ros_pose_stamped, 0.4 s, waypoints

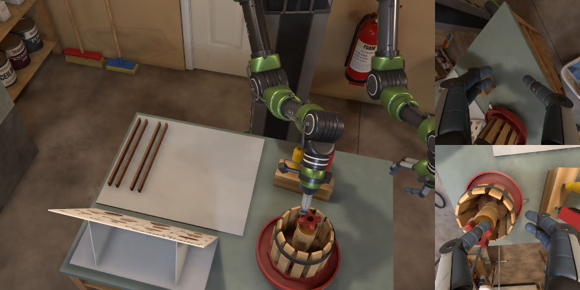R 706 -85 253, -1 1 -100, -96 27 1, 59, tips 0 -38 145, 12 38 146, -12 38 146. L 589 253 145, -37 -27 -89, 73 50 -46, 52, tips 0 35 146, 12 -34 146, -12 -34 147. Base. Camera 1263 -337 1233, -60 2 -80, 3 100 0
right_pose: {position: {x: 0.7058, y: -0.0851, z: 0.2526}, orientation: {x: -0.604, y: 0.797, z: 0.008, w: 0.000}}
right_gripper: {position: 0.0592}
right_thumb: {thumb_x: 0.0000, thumb_y: -0.0385, thumb_z: 0.1451}
right_index: {index_x: 0.0115, index_y: 0.0378, index_z: 0.1465}
right_middle: {middle_x: -0.0115, middle_y: 0.0379, middle_z: 0.1464}
left_pose: {position: {x: 0.5894, y: 0.2525, z: 0.1452}, orientation: {x: -0.453, y: -0.860, z: 0.214, w: 0.104}}
left_gripper: {position: 0.0518}
left_thumb: {thumb_x: 0.0000, thumb_y: 0.0353, thumb_z: 0.1455}
left_index: {index_x: 0.0115, index_y: -0.0335, index_z: 0.1463}
left_middle: {middle_x: -0.0115, middle_y: -0.0339, middle_z: 0.1466}
base: {forward: 0.0000, left: 0.0000, turn_left: 0.000}

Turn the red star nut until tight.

right_pose: {position: {x: 0.7044, y: -0.0564, z: 0.2530}, orientation: {x: -0.608, y: 0.794, z: 0.007, w: -0.006}}
right_gripper: {position: 0.0579}
right_thumb: {thumb_x: 0.0000, thumb_y: -0.0371, thumb_z: 0.1451}
right_index: {index_x: 0.0115, index_y: 0.0382, index_z: 0.1465}
right_middle: {middle_x: -0.0115, middle_y: 0.0382, middle_z: 0.1464}
left_pose: {position: {x: 0.5893, y: 0.2526, z: 0.1452}, orientation: {x: -0.453, y: -0.860, z: 0.214, w: 0.104}}
left_gripper: {position: 0.0520}
left_thumb: {thumb_x: 0.0000, thumb_y: 0.0358, thumb_z: 0.1453}
left_index: {index_x: 0.0115, index_y: -0.0338, index_z: 0.1464}
left_middle: {middle_x: -0.0115, middle_y: -0.0337, middle_z: 0.1469}
base: {forward: 0.0000, left: 0.0001, turn_left: 0.000}
